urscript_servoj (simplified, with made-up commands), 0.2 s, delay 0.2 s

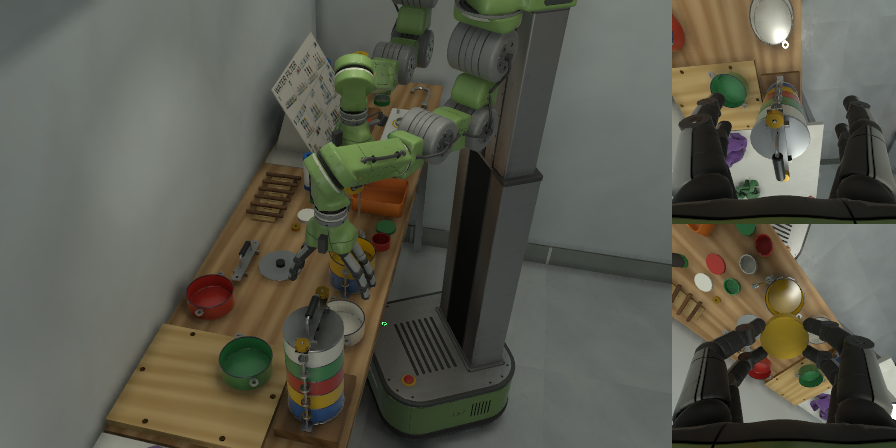R joints -54 3 86 29 110 159 54, 355 182 322, 0 0 -100, -35 94 -1, 40, tips 19 -27 146, 18 29 146, -18 30 146, -18 -28 146. L joints 35 8 85 17 123 144 53, 483 480 310, 0 0 -100, -81 58 0, 126, tips 19 75 147, 18 -74 147, -18 -74 147, -18 74 147. Torso joints 831. Base. Camera 715 1405 1224, -20 -75 -63, -97 26 -1
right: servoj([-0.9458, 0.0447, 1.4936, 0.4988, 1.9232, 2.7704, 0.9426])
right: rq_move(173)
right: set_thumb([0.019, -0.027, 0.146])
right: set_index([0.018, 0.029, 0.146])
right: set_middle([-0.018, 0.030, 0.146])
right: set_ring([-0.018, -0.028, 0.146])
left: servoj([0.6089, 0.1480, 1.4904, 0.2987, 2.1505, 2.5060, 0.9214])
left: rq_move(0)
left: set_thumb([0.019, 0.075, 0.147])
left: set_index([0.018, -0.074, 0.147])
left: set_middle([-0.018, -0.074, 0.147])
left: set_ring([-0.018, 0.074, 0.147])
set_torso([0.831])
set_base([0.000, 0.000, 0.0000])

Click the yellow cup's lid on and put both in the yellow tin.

right: servoj([-0.9514, 0.0086, 1.2280, 0.7436, 2.0655, 2.6104, 1.0496])
right: rq_move(204)
right: set_thumb([0.019, -0.022, 0.145])
right: set_index([0.018, 0.021, 0.144])
right: set_middle([-0.018, 0.022, 0.144])
right: set_ring([-0.018, -0.019, 0.144])
